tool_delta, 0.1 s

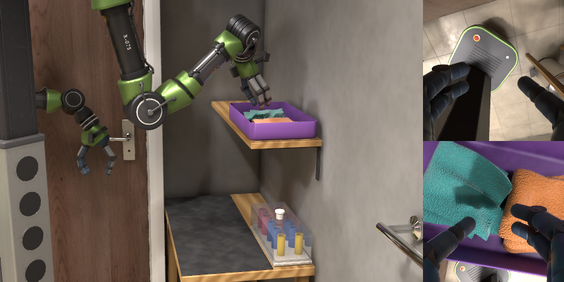R 141 283 1616, 38 92 11, 43 -7 -90, 40, tips 0 -29 145, 12 28 147, -12 28 147. L -371 526 1704, 0 100 0, 98 0 -18, 56, tips 0 37 145, 12 -36 147, -12 -36 146. Base. Camera 1480, 0 24 97, 100 0 0

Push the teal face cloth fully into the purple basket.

R510497482495502514507t500496500i500504500m500504500 L500500500500500500500i500499500m500500500 B500500500
